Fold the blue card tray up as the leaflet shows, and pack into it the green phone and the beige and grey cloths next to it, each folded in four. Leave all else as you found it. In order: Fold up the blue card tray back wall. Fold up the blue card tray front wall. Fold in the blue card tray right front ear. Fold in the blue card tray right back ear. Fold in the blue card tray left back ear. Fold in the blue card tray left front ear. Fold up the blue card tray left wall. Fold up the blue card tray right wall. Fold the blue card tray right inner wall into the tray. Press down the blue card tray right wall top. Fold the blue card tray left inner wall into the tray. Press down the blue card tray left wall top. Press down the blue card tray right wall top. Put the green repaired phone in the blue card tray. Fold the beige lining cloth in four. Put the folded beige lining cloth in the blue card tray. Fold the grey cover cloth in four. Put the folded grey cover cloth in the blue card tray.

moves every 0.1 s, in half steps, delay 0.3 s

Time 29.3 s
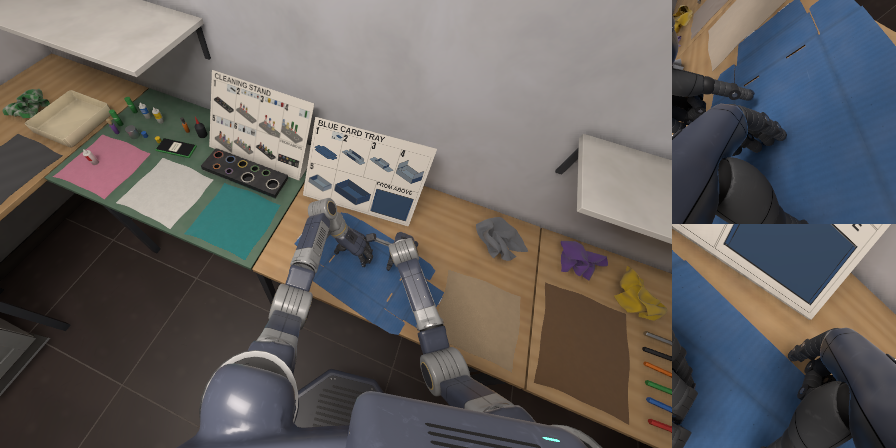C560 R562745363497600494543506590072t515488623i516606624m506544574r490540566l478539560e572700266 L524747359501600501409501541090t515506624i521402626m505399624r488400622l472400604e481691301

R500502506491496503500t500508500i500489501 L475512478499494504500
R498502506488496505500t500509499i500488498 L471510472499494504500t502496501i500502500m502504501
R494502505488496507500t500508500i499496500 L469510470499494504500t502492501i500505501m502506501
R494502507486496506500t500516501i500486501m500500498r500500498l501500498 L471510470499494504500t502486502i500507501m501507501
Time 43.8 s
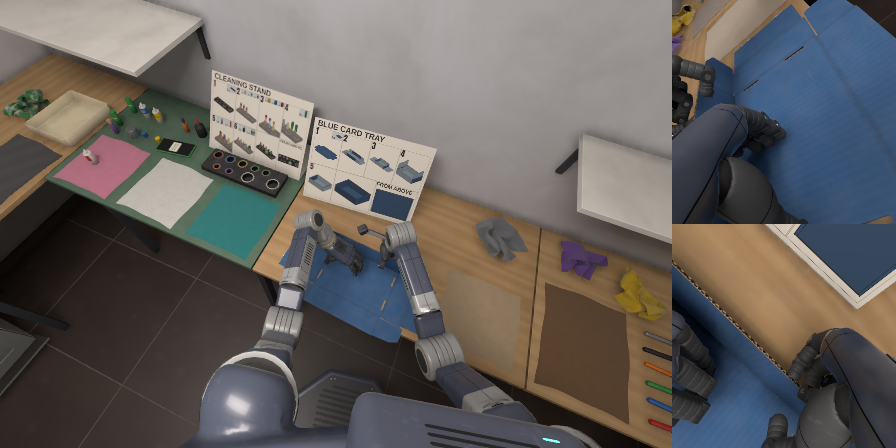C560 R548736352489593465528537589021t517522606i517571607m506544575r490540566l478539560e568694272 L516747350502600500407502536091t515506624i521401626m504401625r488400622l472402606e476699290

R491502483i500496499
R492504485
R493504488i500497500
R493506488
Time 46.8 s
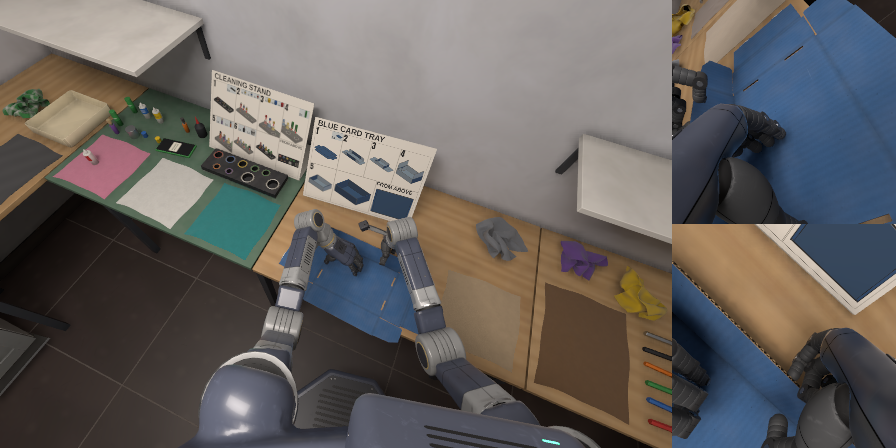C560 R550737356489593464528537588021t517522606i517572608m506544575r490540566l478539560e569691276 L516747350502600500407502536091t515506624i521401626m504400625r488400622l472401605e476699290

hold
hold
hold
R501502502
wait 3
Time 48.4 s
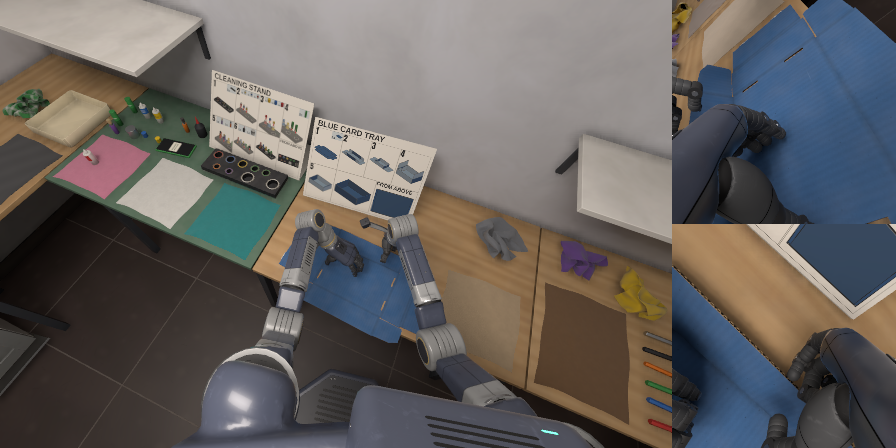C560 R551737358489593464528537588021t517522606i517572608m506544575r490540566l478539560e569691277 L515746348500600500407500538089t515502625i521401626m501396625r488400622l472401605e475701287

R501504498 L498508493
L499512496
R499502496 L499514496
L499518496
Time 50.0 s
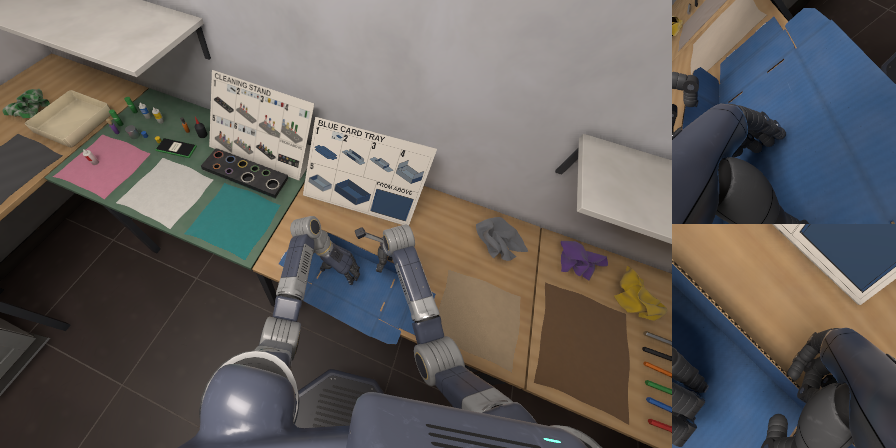C560 R546736349489593465528537589022t517522606i516573608m506544575r490540566l478539560e568696270 L512747343501600500409501541091t516506624i521401626m505401624r488400622l472401605e474703284

R490514484 Lt497499500
R491514487
R493512489
R495508494 Lm498499502
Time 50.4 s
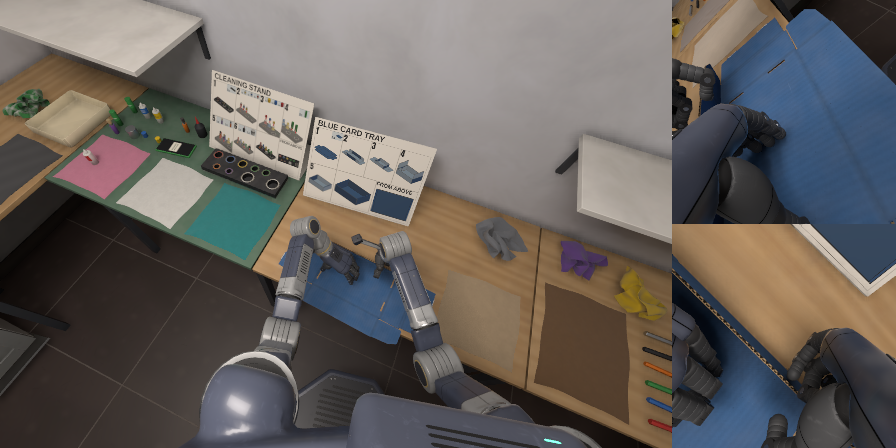C560 R544737344489593465528537589021t517522606i517572607m506544575r490540566l478539560e568698267 L512747343502600500409502541090t516506625i521401626m504401625r488400622l472401605e474703285

Ri500499500
R499504498
Ri500500501
hold
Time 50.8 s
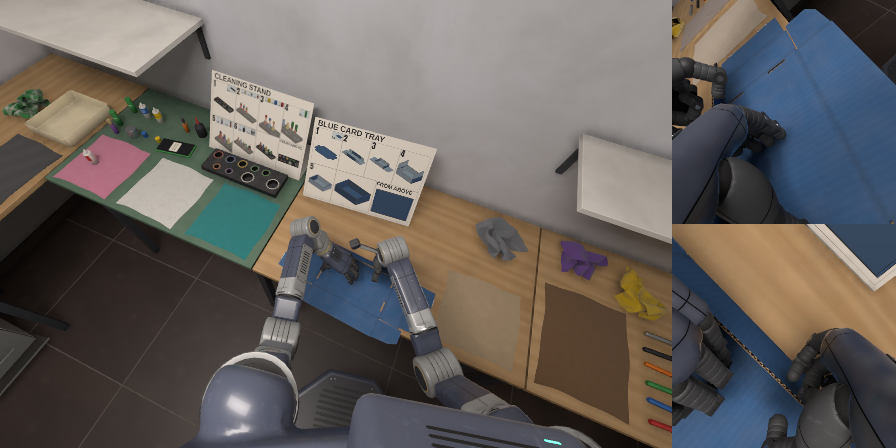C560 R543739342489593465528537589021t517522606i517571607m506544575r490540566l478539560e568699265 L512747343502600500409502541091t515506624i521401626m504401625r488400622l472401605e474703285

hold
hold
R497502495 Lm499499501
R497502491i500500501
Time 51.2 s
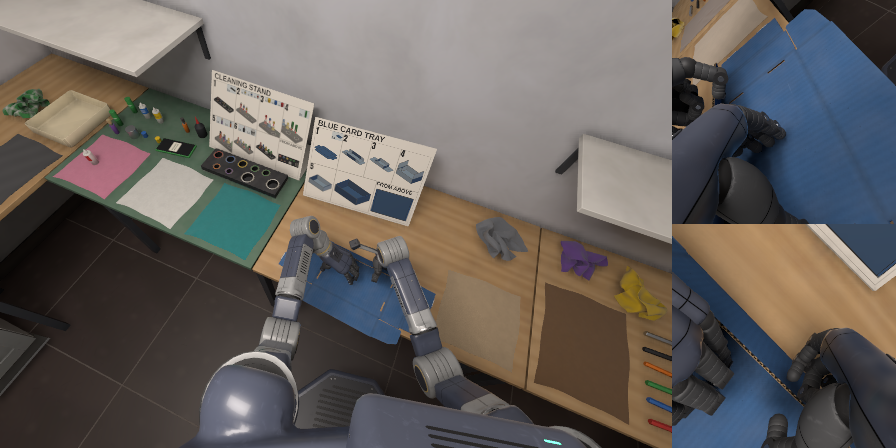C560 R543739342489593465528537589021t517522606i517571607m506544575r490540566l478539560e568699265 L512747343502600500409502541091t515506624i521401626m504401625r488400622l472401605e474703285

R497504491
R498506493
R499506496
hold
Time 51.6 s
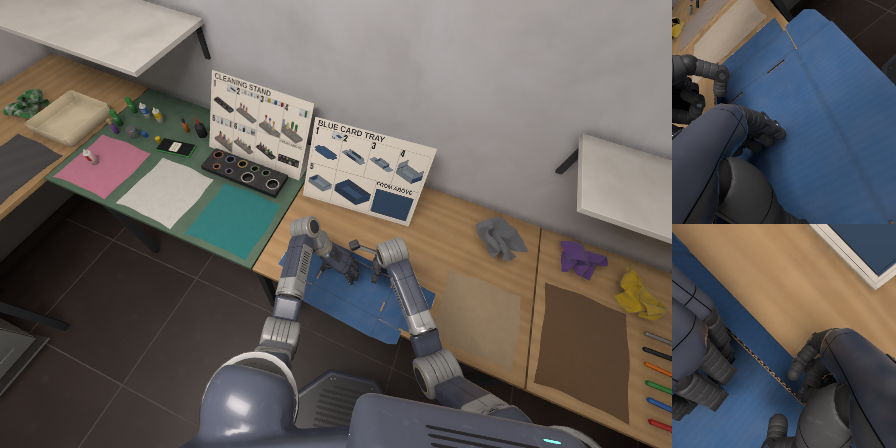C560 R542739341489593465528537589022t517522606i517573608m506544575r490540566l478539560e568700264 L512747343502600500409502541091t515506624i521401626m504400625r488400622l472401605e474703285

hold
Ri500497500
R503498503
R506492508
R509486517
R514484523 Lm498499502
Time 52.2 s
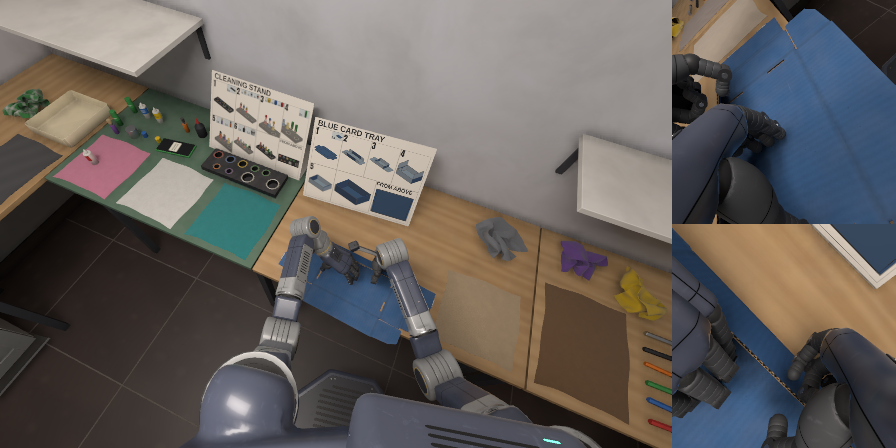C560 R542739341489593465528537589022t517522606i516573608m506544575r490540566l478539560e568700264 L512747343502600500409502541091t515506624i521401626m504400625r488400622l472401605e474703285

R515488527
R515494527
R515498526
R516502524
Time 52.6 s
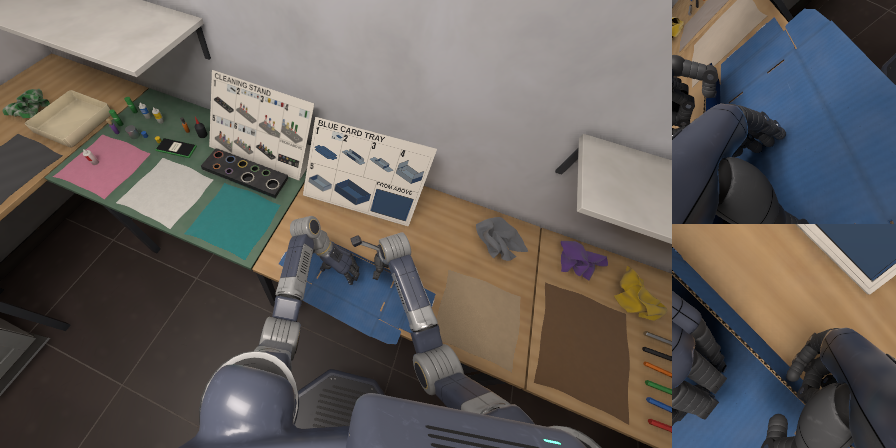C560 R544737344489593465528537588021t517522606i517572608m506544575r490540566l478539560e568698267 L512747343502600500409502541091t515506624i521401626m504400625r488400622l472401605e474703285

R513504521
R509504517i500500499
R505502510
hold
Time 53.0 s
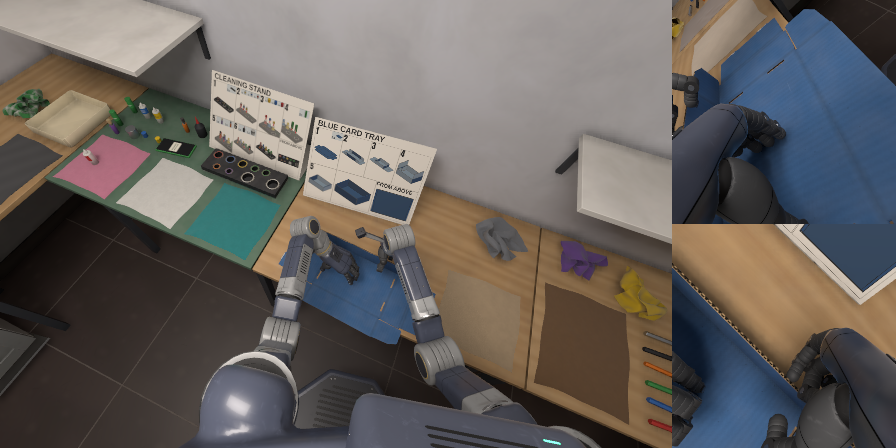C560 R548736350489593464528537588021t517522606i517571608m506544575r490540566l478539560e568694272 L512747343502600500409502541091t515506624i521401626m504400625r488400622l472401605e474703285

hold
R504502507
R506504514i500501500
R509504517
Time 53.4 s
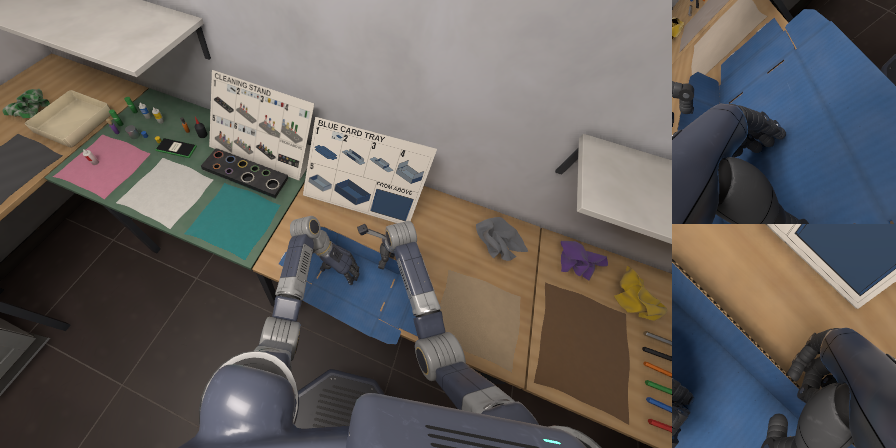C560 R549737352489593464528537588021t517522606i517571607m506544575r490540566l478539560e568694273 L512747343502600500409502541091t515506624i521401626m504400625r488400622l472401605e474703285

R510504516
R505504510
hold
Lm499499502
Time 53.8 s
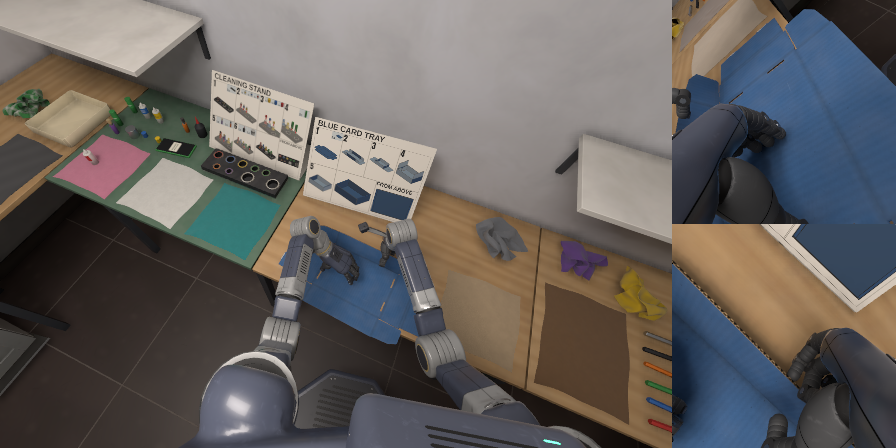C560 R550737355489593464528537588021t517522606i517572607m506544575r490540566l478539560e569692276 L512747343502600500409502541091t515506624i521401626m504400625r488400622l472401605e474703285

hold
R502498501t500499500i500501500
R502486499 Lm499498501
R502474499t500497500i500502500 L499526498
R502464499502498501500
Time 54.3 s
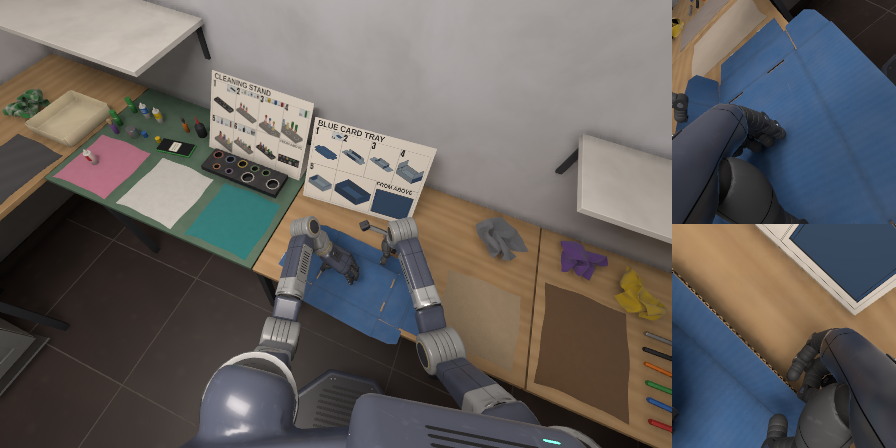C560 R550737356489593465528537588021t517522606i517572607m506544575r490540566l478539560e569691276 L512747343502600500409502541090t515506624i521401626m504400625r488400622l472401605e474703285

R503460497506498500500t499497500i499502500 L499528498
R498470480516496496500
R488480463523494492500i500502500 L499530496
R479486444528492492500t500499500 Lm499499502
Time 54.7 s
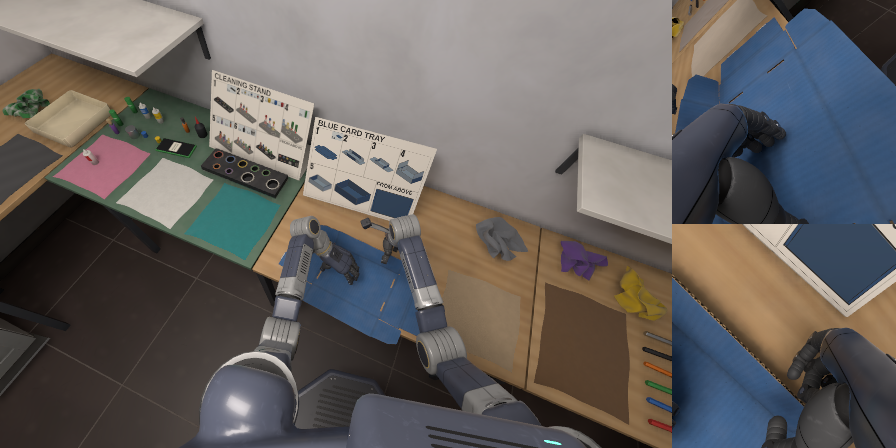C560 R551731356489593466527536589025t517519606i517574607m506544575r490540566l478539560e569692276 L512747343502600500409502541090t515506624i521401626m504400625r488400622l472401605e474702285

R475490432530492492500t500499500 L499532496
R474492421529492494500
R473494417527492494500
R470498420528492492500
